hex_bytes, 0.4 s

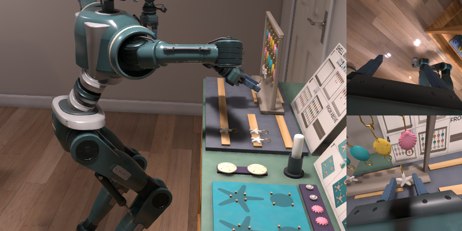R 333 622 1662, 86 50 -2, -4 2 -100, 43. L -103 591 2212, 0 100 0, 42 0 -91, 110. Base. Camera 722, 1 41 91, 100 -2 0

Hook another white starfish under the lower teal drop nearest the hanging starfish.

82F3868857F7A947F7ADE800800800800800800000800800800
